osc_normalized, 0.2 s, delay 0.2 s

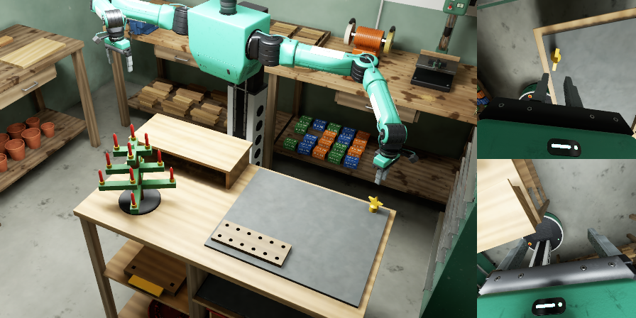R 462 -279 368, 0 0 -100, 0 -100 0, 110. L 245 885 179, 1 0 -100, 98 -17 1, 28. Base. Camera 1651 1214 1319, -64 -45 -62, -59 80 2

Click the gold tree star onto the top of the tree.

[-0.002, -0.003, 0.000, 0.000, 0.000, 0.000, -1.00, 0.004, -0.005, -0.072, 0.000, 0.000, 0.000, 0.42, 0.000, 0.000, 0.000]
